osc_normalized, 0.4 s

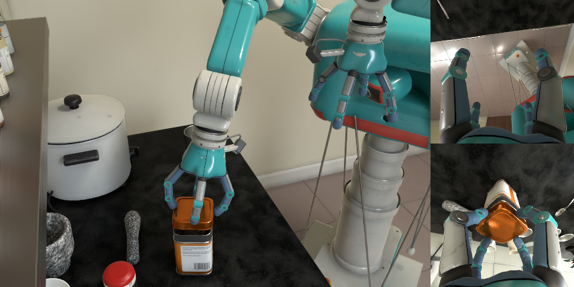R 660 -205 140, 27 -5 -96, 82 54 20, 65, tips 0 -40 123, 39 0 123, 0 39 123, -39 0 123. L 418 -23 290, 0 0 -100, 0 -100 0, 126, tips 0 73 123, 73 0 123, 0 -73 123, -73 0 123. Camera 1103 131 644, -70 -46 -55, -55 84 -1

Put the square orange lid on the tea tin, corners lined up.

[0.008, 0.011, -0.029, -0.001, 0.017, -0.007, 0.20, 0.000, 0.000, 0.000, 0.000, 0.000, 0.000, 0.006, 0.000, -0.004, 0.000, -0.006, -0.005, 0.000, 0.000, 0.000, 0.000, 0.000, 0.000, -1.00, 0.000, 0.000, 0.000, 0.000, 0.000, 0.000, 0.000, 0.000, 0.000, 0.000, 0.000, 0.000]
